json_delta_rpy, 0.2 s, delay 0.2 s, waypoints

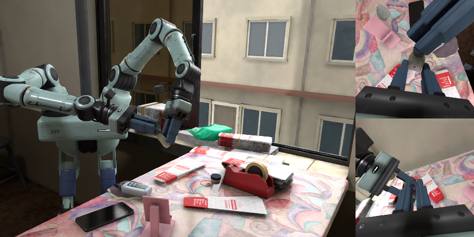R 525 261 228, 40 90 -18, 84 -44 -31, 13. L 521 311 184, 35 -33 -88, -92 -29 -26, 31. Camera 1455 184 485, -96 16 -24, 16 99 2

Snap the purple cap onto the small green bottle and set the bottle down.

{"right": {"position": {"x": -0.2, "y": 2.1, "z": -4.8}, "rotation": {"roll": -0.7, "pitch": 0.5, "yaw": 0.0}, "grip": 0.00}, "left": {"position": {"x": 0.4, "y": -7.0, "z": 7.9}, "rotation": {"roll": -0.7, "pitch": -0.4, "yaw": -0.3}, "grip": 0.27}}
